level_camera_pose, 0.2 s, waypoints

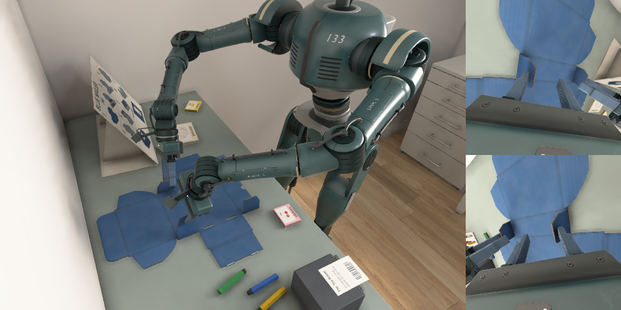R -196 691 740, 1 89 -45, -42 41 81, 57. L -134 693 622, -37 89 27, -41 -42 81, 57. Base. Camera 770, 0 63 78, 100 0 0
R451673435501589455458541581057 L466673406463589527459458581057 B500500500

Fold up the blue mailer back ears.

R451667445498596473455524586070 L474668400475596515456475586070
